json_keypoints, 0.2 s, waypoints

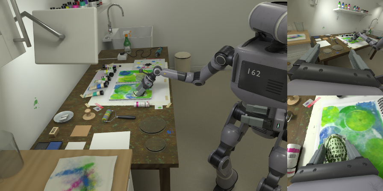R 300 -751 792, 57 -42 -71, -59 -80 0, 65. L 392 55 1035, 27 -96 -7, -96 -26 -12, 94. Camera 1115 326 1547, -54 -67 -51, -75 66 -8
{"right": {"points": [232.4, -701.1, 876.8, 325.6, -717.4, 791.6, 275.2, -785.6, 791.7]}, "left": {"points": [359.8, 169.8, 1043.6, 337.5, 39.7, 1028.5, 446.7, 69.3, 1042.3]}}

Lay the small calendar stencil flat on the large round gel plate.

{"right": {"points": [232.5, -702.1, 869.4, 323.2, -719.1, 783.1, 276.2, -782.9, 782.5]}, "left": {"points": [360.2, 168.7, 1043.7, 337.9, 38.6, 1028.4, 447.1, 68.2, 1042.2]}}
